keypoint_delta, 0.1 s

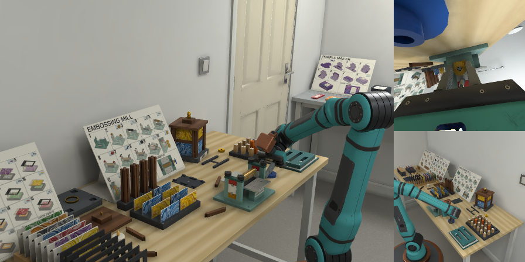R 273 706 1622, -51 49 -71, 81 0 -59, 30. Base. Camera 756, 1 31 95, 100 -2 0

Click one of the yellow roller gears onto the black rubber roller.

R495500494525500482476500517 B500500500
